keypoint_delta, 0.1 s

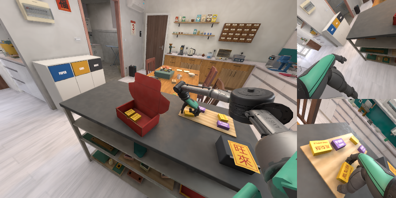R 311 439 545, 0 100 -1, 98 -1 -19, 76, tips 15 1 124, 24 92 125, 6 92 125, -10 40 66, -22 39 59. L -466 254 120, 0 100 0, 42 0 -91, 96, tips 15 12 123, 23 -106 124, 6 -106 125, -10 -40 66, -22 -39 60. Base. Head -25 25. Camera 462, 3 53 85, 100 -6 0

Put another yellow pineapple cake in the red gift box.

R501501500511500498486501503t500509500i500491500m500492500r500500500l500500499 L500500500t500500500i499500500m500500500r500500500l500501500 B500500500
